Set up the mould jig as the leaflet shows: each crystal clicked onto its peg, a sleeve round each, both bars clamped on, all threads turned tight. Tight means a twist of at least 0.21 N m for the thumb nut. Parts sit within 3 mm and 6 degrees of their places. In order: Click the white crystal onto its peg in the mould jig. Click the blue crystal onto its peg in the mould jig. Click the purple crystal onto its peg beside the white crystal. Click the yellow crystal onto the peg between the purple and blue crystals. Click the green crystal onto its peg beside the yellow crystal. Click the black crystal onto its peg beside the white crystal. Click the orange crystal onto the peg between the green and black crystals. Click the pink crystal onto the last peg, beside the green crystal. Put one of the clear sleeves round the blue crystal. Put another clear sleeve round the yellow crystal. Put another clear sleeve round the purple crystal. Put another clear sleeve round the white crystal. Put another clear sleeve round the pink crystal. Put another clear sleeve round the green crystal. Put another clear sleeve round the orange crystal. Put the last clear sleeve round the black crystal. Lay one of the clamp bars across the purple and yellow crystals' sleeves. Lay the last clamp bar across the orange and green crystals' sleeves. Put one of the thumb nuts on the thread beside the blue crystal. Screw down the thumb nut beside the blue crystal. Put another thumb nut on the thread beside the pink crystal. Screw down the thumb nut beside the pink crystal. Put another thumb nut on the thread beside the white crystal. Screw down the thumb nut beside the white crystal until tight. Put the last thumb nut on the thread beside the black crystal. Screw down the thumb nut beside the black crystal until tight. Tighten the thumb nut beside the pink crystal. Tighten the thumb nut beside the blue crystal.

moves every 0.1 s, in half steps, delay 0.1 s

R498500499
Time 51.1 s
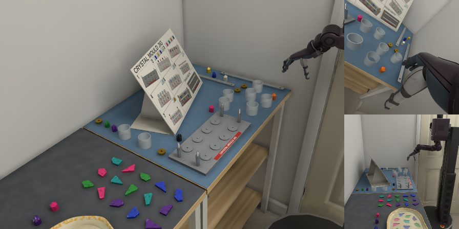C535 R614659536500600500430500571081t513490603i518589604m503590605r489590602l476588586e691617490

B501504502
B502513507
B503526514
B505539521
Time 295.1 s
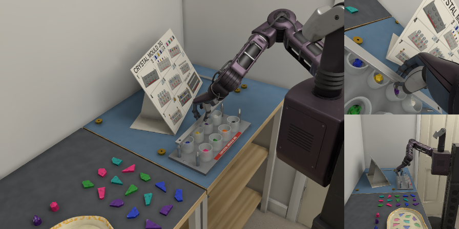C535 R515670483500600499421500561013t511526605i520551605m505552605r491536547l482535543e583598506

R499498497500502500500
hold
R499500497500504500500
hold
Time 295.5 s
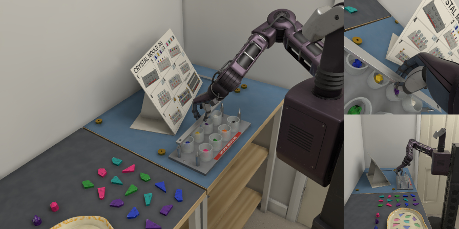C535 R515670483500600499422501562013t511526605i520551605m505552605r491536547l482535543e583598506

Rt504520492
hold
hold
R499498497500504500500
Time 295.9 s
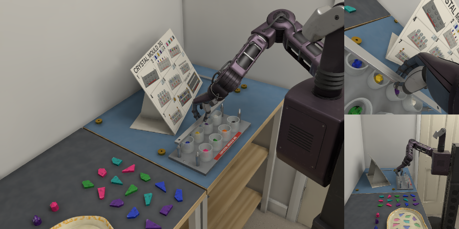C535 R515670483500600499422501563013t512526604i521551605m505552605r491536547l482535543e583598506

R499498497500506500500
R500498496503508499500
R500498496503506499500
hold
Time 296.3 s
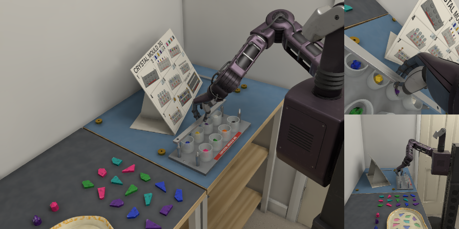C535 R515670483500600500425500566013t512526604i521551605m505552605r491536547l482535543e582598506

R501498498
hold
hold
R499498497
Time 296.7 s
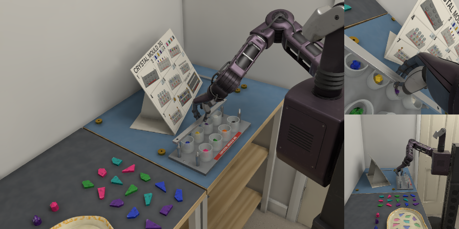C535 R515670483500600500426500567013t512526604i521551605m505552605r491536547l482535543e581598505

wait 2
R501500498500498500500
R501502498500496500500e503496499
hold
R499502497
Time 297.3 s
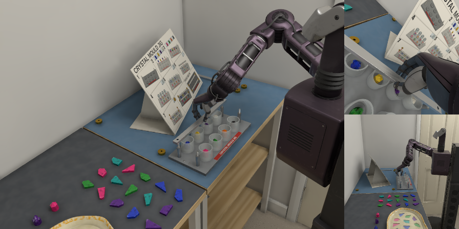C535 R515671483500600500425500566013t512526604i521551605m505552605r491536547l482535543e582598505

R499506497
R501510498
R501508498
hold
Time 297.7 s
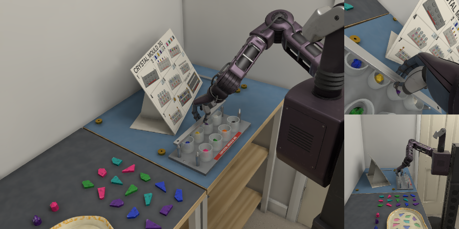C535 R515672483501600500424500565013t512526604i521551605m505552605r491536547l482535543e581598505

Rt504520493
hold
hold
R499506497
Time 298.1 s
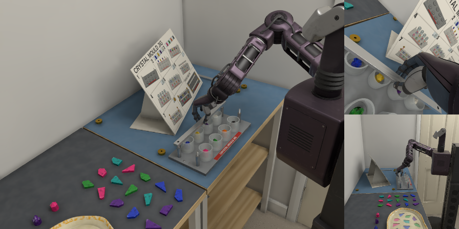C535 R515672483500600500424500565013t512526604i521551605m505552605r491536547l482535543e581599506

R499516497
R499520497
R501516498
R501508498
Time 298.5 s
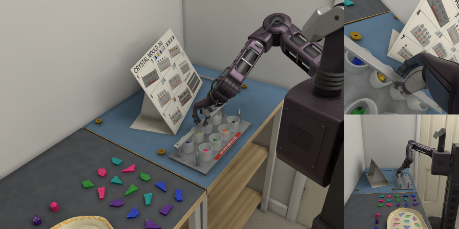C535 R515676483501600500424500565013t512526604i521551605m505552605r491536547l482535543e580601506

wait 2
Rt502511497i499495498m500495498
Rt501500500i500500501m500499500
Rt500498500i500502500m500502500
Rt500496500i500504500m500504500
Rt500493500i500508499m500508500r500500501l500500501
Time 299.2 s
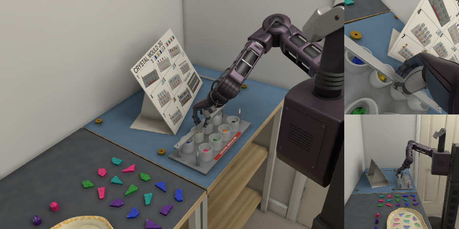C535 R515676483500600500424500565016t512525605i521553606m505553605r491536547l482535543e580601506

Rm500507500r501497503l501497503
Rt501497500i499505500m500503500r500498505l500499503
Ri499501500r500499503l501498505
Rr500500502
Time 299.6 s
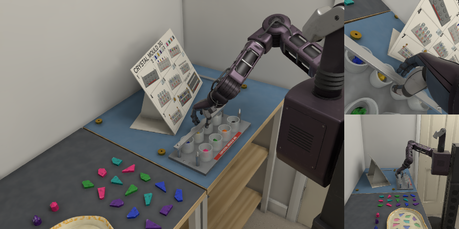C535 R515676483500600500424500565029t512519605i521560605m505560605r492534550l482533545e580602506

Rr500501503l500499503
R499486497
R499464497r500501503l500500502
R501452498r500500502e514464493
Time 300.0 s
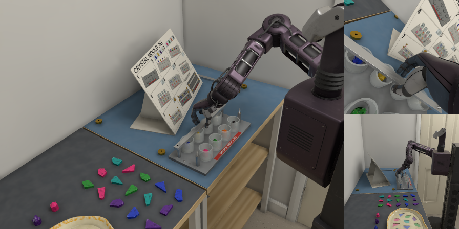C535 R515676483500600500424500565028t513519605i520560605m505559605r492534553l482533549e580601506

R501452498e514464493
R499464497r500499501e511474494
R499482497
hold
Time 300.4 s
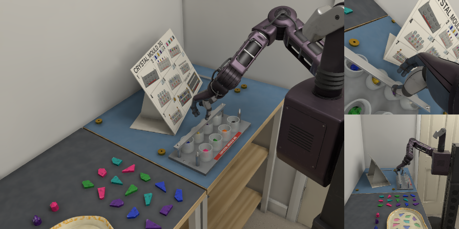C535 R515667483500600500424500565028t513519605i520560605m505559605r492534555l482533550e583595505

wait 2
Rt500497501i500504501m500497498
Rt500488502i498514502m499486489
Rt500478500i496523500m500478473
Rt500475498i496524498m500481465
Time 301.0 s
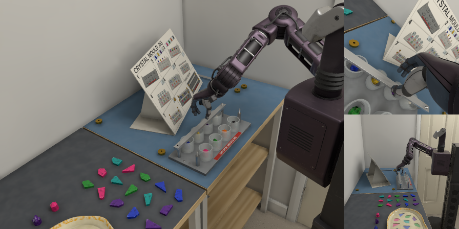C535 R515666483500600500424500565032t513515606i520564607m505555602r492534556l482533550e583594505

Rt500481497i495516497m501490472
Rm501498483
hold
Rm500501496
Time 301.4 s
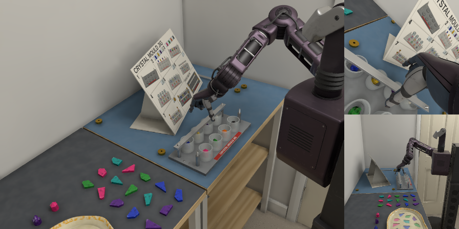C535 R515666483500600500424500565059t512491604i514588604m505536566r492534556l482533550e583594505

R501498503t500504501i499495501
R506500527497510503500t500511501i499488501m500500499
R510500555493520506500t500514501
R515500575491528509500t500513500i500488500
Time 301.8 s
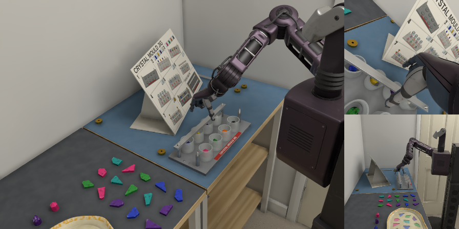C535 R516666485500600499426500567054t513494604i513583605m505537562r492534556l482533550e585595506

R519500585492532512500t500511500i500488500
R519500590492534512500t500512500i500488500e551514523
R518500587492534512500t500508500e546512519
R518498587492534512500t500506500r500500499l500500499e543516517
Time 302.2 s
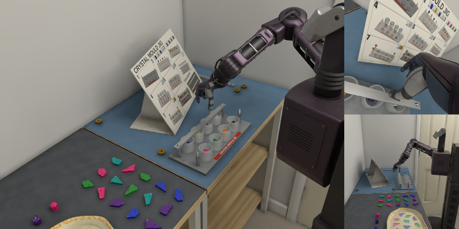C535 R519666502491599494442500582030t513509605i513567605m505536562r492534556l482533550e595598511

R519500590494534513500t500501500i500496500r500499500l501500500e541520516
R519500590496534514500t500502500r500500501e540518514
R518500587496534514500t500504500r500500501e531516509
R518500587498534514500t501507499i501494499r500501499
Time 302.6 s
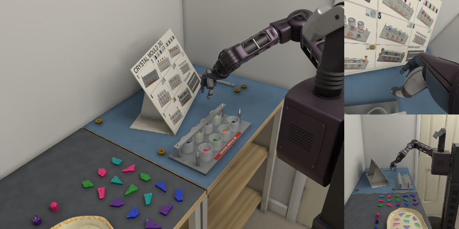C535 R522666521480598492464500593022t512514605i513562605m505536562r492533555l482533550e604602514

R518498587498534514500t500503500i500499500r500500499
R519498585498534514500t500506499i500493499m500500499r500500499l500500499
R519500585500534515500t500499500i500502500m500501500r500500501l499500500
R518500587502534516500i500502500m500500501
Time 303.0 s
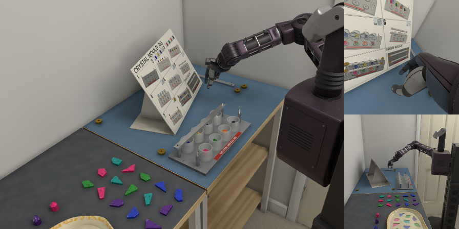C535 R526666540469595495488501599016t513520604i513559605m505536562r492534555l483533550e608606516

R517500584502534514500m500500501e501514503
R518498587502534514500l501500500e495512502
R517498584504534515500l501500500
R517500584504534515500
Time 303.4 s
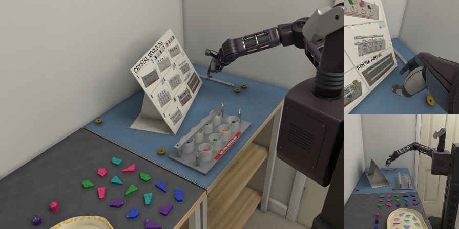C535 R529666559459591505512501599017t513519604i513560605m505537563r492534556l482533550e609610517

R519500585505534513500r500500499
R517502584507534514500
R516506582507534514500
R513524574508534512500
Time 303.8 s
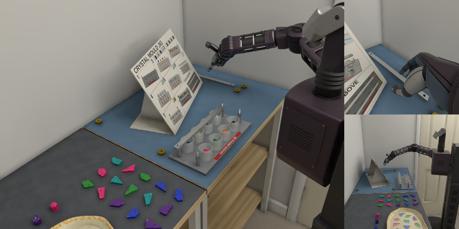C535 R533667578452586518536501593018t513519604i513560605m505537563r492534556l482533550e605615517

R510542561510534511500
R505552537508528510500e456542491
R502548514507520508500
R500530500505512504500
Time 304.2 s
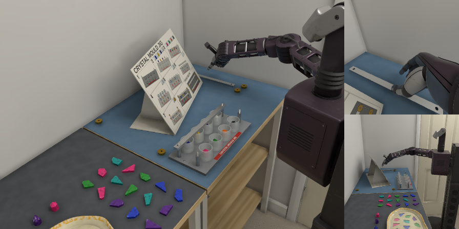C535 R536674592451581533556500583018t513518604i513560605m505537563r492534555l482533550e596624516

hold
hold
hold
hold
hold
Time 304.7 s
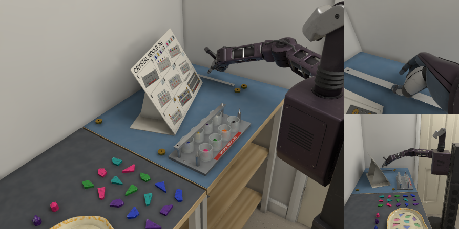C535 R536678592451579537560500580018t513518604i513560605m505537563r492534555l482533550e594626516

R497496497
hold
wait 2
R501512498
R503526499
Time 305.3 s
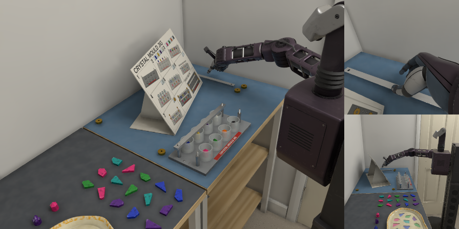C535 R535678592451579537560500580018t513518604i513560605m505537563r492534555l482533550e594626516

R501540498
R501544498
R501540498
R499530497
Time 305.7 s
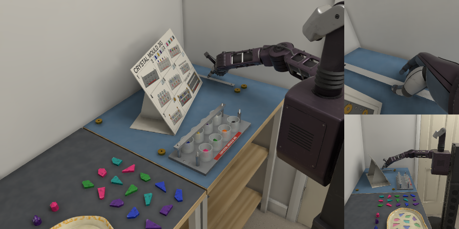C535 R536685592451579537560500580018t513518604i513560605m505537563r492534555l482533550e592631515

R500516496
hold
hold
hold
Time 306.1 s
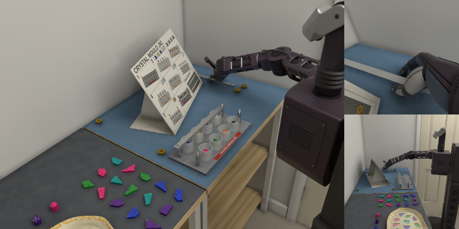C535 R536690592451579537560500580018t513518604i513560605m505537563r492534555l482533550e591634514

hold
R499500497
R501502498
R501504498
R499498497t499499500
hold
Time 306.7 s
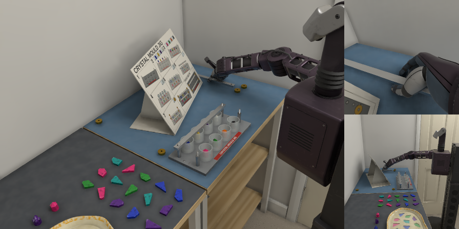C535 R536690592451579537560500580018t514518604i513560605m505537563r492534555l482533550e591634514

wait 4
R501498498t499504500i499496500
Ri500496500
hold
Rt500504500i500496500
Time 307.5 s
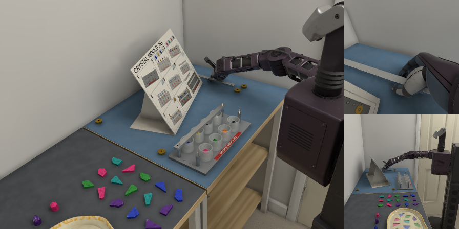C535 R536690592451579537560500580015t513520604i513558605m505536563r492534555l482533550e591634514

Ri500496500
Rt500504500i500496500
Ri500496500
R499498497t499504500i500496500
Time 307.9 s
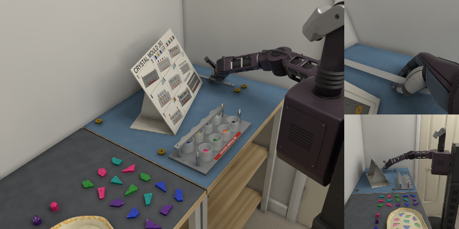C535 R536690592451579537560500580009t513523604i513554605m505536563r492534555l482533550e591634514

Rt499499500i500496500
Rt500509497i501491497m500500499l500500499
Rt502519493i504482492m500500497r500500498l500500498
Rt503528488i505475487
Ri504476488m500500497r500500497l501500498
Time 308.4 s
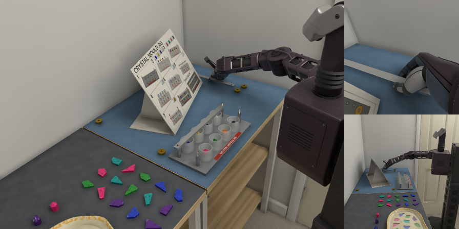C535 R536690592451579537560500580006t513525604i514551605m505537562r492534555l482533549e591634514

Rt502524491i502479491m500500497l501500498
Rt502515495i501487495r500500498
Rt502511497i501490497m500500497r500500498l500500498
Ri502489496r500500498l500500498
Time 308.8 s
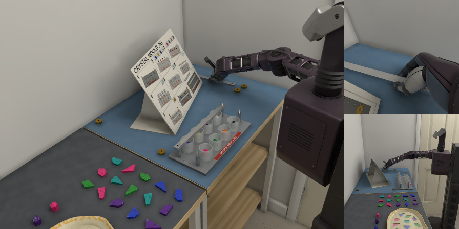C535 R536690592451579537560500580005t512526604i513551605m505537558r492534552l483533547e591634514

Rm500500497r500500498
Rr500500498l500501498
R502480496
R504450495m500501498r500501498
R511418490t503514496i502488496l500501499
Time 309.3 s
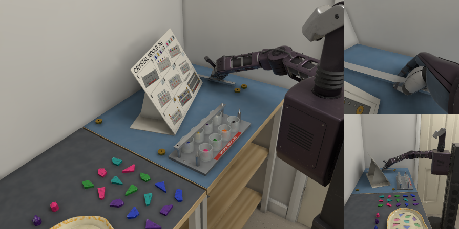C535 R536687592451579537560500580006t512525604i513551605m506537554r492534549l482534544e592634514

R524400480
R541398468t503516495i502485495r499501499e579426514
R557408456t503518494i503482493e595428508
R568428441t503521492i504479491l500501500e602442502
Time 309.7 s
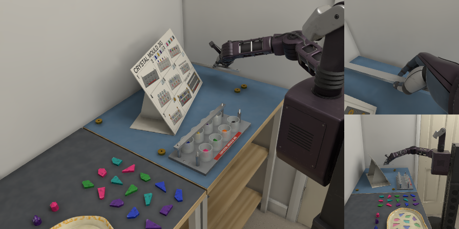C535 R542668588451579537560500580006t513526604i513552605m506538553r492535548l482535543e603621518

R572448427499500502500t503523491i504477489r500501499e607462496
R565472415499498502500t504525489i505474487e599476490
R548488403500494500500i505475487e585490488
R528500408500484500500e569498487
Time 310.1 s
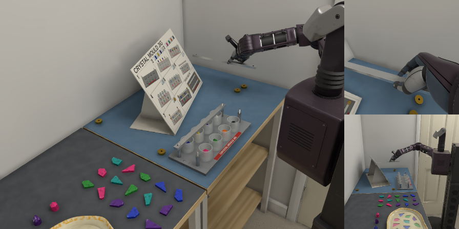C535 R556659573450579537560500580005t513527604i513551605m506538553r491536547l482535543e625612517

R513506427500472500500t503525489e559504487
R503510444498464499500e554508487
R499514453498460499500e550514487
R497514459500460500500e541512488
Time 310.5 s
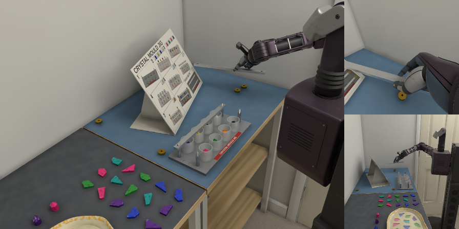C535 R559661558444579526542500591005t514527604i513551605m506538553r492536547l482535543e637612515

R493518462500460500500e541514488
R492520464499460502500e536514488
R493524466499460502500e529514489
R493526471500460500500
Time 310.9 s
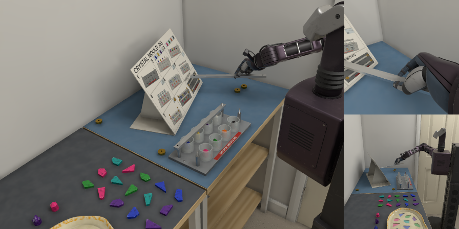C535 R557665550439579509515500599005t513527604i513551605m506538553r492536547l482535543e645615512

R493530473500460500500
R493534477499460502500
R496536480499460502500
R498536486500462500500
